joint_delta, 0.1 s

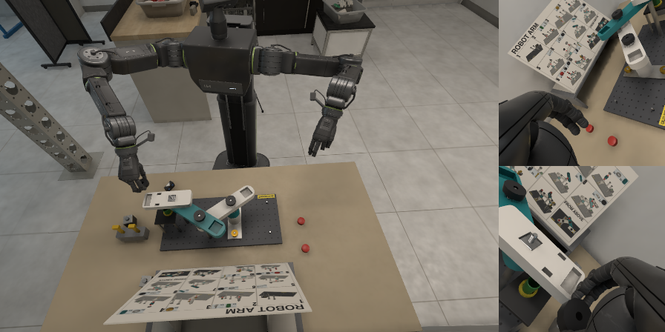R joints 110 38 -117 90 82 -46 42, 624 -151 236, 0 0 -100, 96 29 0, 31, tips 13 15 104, 20 58 105, 5 59 105, -9 36 47, -19 35 43. L joints 118 102 -100 120 92 -71 3, 403 419 288, 0 0 -100, -96 27 0, 50, tips 13 -8 105, 20 -71 105, 6 -71 105, -8 -34 55, -18 -32 50. Torso joints 750. Base. Camera 953 312 899, -57 -14 -81, -19 98 -3

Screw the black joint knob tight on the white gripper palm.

R498397531434510463551485t501517497i499493498m500493498r500500500l501500500 L500500500500501500500500t500500500i500500500r500500500l500500500 B500500500
